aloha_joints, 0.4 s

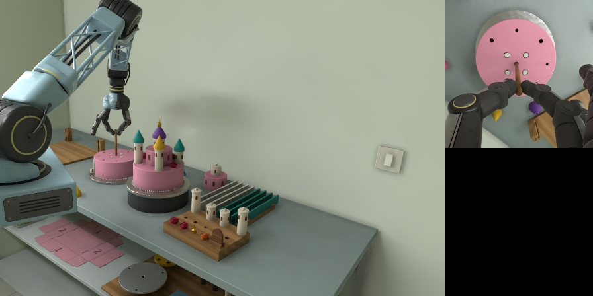R joints -29 52 38 81 -32 59 -86, 524 626 215, -4 2 -100, -94 35 5, 2, tips 0 -14 175, 30 95 176, 0 11 178, -30 94 176. Torso joints 654. Base. Camera -15 -955 658, 56 78 -29, 82 -57 6
[-0.514, 0.901, 0.671, 1.418, -0.550, 1.024, -1.502, 0.02, 0.000, -0.014, 0.175, 0.030, 0.095, 0.176, 0.000, 0.011, 0.178, -0.030, 0.094, 0.176, 0.654, 0.000, 0.000, 0.000]

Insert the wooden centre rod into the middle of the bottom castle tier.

[-0.517, 0.911, 0.665, 1.420, -0.556, 1.012, -1.499, 0.00, 0.000, 0.006, 0.166, 0.030, 0.095, 0.176, 0.000, -0.021, 0.160, -0.030, 0.094, 0.176, 0.654, 0.000, 0.000, 0.000]
